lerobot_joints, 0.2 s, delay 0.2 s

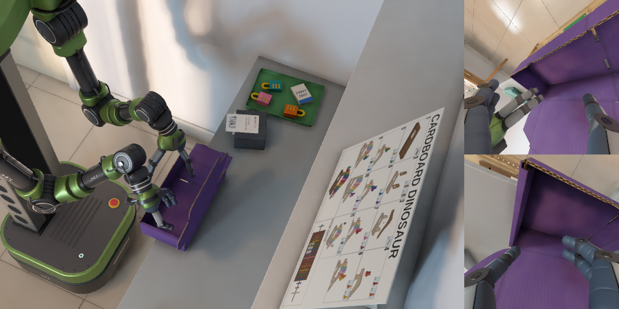R joints -28 12 118 -46 -98 -98, 571 -64 894, 47 14 -87, -43 90 -8, 65, tips 0 -42 146, 12 40 147, -12 40 147. L joints -14 7 131 -5 -98 -109, 515 45 919, 23 -62 -75, 72 62 -30, 126, tips 0 75 146, 12 -74 147, -12 -74 146. Torso joints 506. Base. Camera 998 -696 2471, -18 49 -85, 91 40 4
{"right_j1.pos": -28.0, "right_j2.pos": 12.1, "right_j3.pos": 118.5, "right_j4.pos": -46.1, "right_j5.pos": -98.0, "right_j6.pos": -98.4, "right_grip.pos": 52, "right_thumb_x.pos": 0.0, "right_thumb_y.pos": -42.0, "right_thumb_z.pos": 145.8, "right_index_x.pos": 11.5, "right_index_y.pos": 40.3, "right_index_z.pos": 146.7, "right_middle_x.pos": -11.5, "right_middle_y.pos": 40.4, "right_middle_z.pos": 146.6, "left_j1.pos": -13.8, "left_j2.pos": 6.9, "left_j3.pos": 130.9, "left_j4.pos": -4.6, "left_j5.pos": -97.7, "left_j6.pos": -108.5, "left_grip.pos": 100, "left_thumb_x.pos": 0.0, "left_thumb_y.pos": 75.2, "left_thumb_z.pos": 145.6, "left_index_x.pos": 11.5, "left_index_y.pos": -74.0, "left_index_z.pos": 146.6, "left_middle_x.pos": -11.5, "left_middle_y.pos": -74.2, "left_middle_z.pos": 146.5, "t1.pos": 506.0, "forward.pos": 0.0, "left.pos": 0.0, "turn_left.pos": 0.0}

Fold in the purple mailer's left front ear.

{"right_j1.pos": -21.9, "right_j2.pos": 6.6, "right_j3.pos": 126.8, "right_j4.pos": -14.8, "right_j5.pos": -94.1, "right_j6.pos": -105.1, "right_grip.pos": 75, "right_thumb_x.pos": 0.0, "right_thumb_y.pos": -56.2, "right_thumb_z.pos": 145.6, "right_index_x.pos": 11.5, "right_index_y.pos": 55.1, "right_index_z.pos": 146.4, "right_middle_x.pos": -11.5, "right_middle_y.pos": 55.3, "right_middle_z.pos": 146.4, "left_j1.pos": -2.1, "left_j2.pos": -0.5, "left_j3.pos": 139.6, "left_j4.pos": 1.0, "left_j5.pos": -99.3, "left_j6.pos": -114.6, "left_grip.pos": 100, "left_thumb_x.pos": 0.0, "left_thumb_y.pos": 75.5, "left_thumb_z.pos": 145.7, "left_index_x.pos": 11.5, "left_index_y.pos": -74.0, "left_index_z.pos": 146.8, "left_middle_x.pos": -11.5, "left_middle_y.pos": -74.3, "left_middle_z.pos": 146.7, "t1.pos": 506.0, "forward.pos": 0.0, "left.pos": 0.1, "turn_left.pos": 0.0}
